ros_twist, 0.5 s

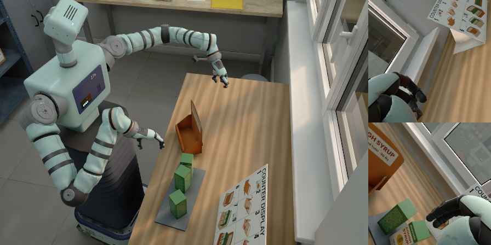R 402 -92 243, 7 4 -100, 90 43 8, 66, tips 12 0 104, 18 78 105, 4 79 105. L 533 340 261, 9 -5 -99, -86 50 -10, 31, tips 12 -9 91, 13 -69 91, 5 -37 62. Base. Camera 849 -740 1161, -30 63 -71, 91 40 -2

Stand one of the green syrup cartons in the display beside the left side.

right_twist: {linear: {x: 0.210, y: 0.027, z: -0.127}, angular: {x: -0.04, y: 0.13, z: -1.04}}
right_gripper: {position: 0.066}
right_thumb: {thumb_x: 0.000, thumb_y: 0.000, thumb_z: 0.000}
right_index: {index_x: 0.000, index_y: 0.000, index_z: 0.000}
right_middle: {middle_x: 0.000, middle_y: 0.000, middle_z: 0.000}
left_twist: {linear: {x: 0.001, y: 0.001, z: -0.001}, angular: {x: 0.00, y: 0.00, z: 0.00}}
left_gripper: {position: 0.030}
left_thumb: {thumb_x: 0.000, thumb_y: 0.000, thumb_z: 0.000}
left_index: {index_x: 0.000, index_y: 0.000, index_z: 0.000}
left_middle: {middle_x: 0.000, middle_y: 0.000, middle_z: 0.000}
cmd_vel: {linear: {x: 0.000, y: 0.000}, angular: {z: 0.000}}
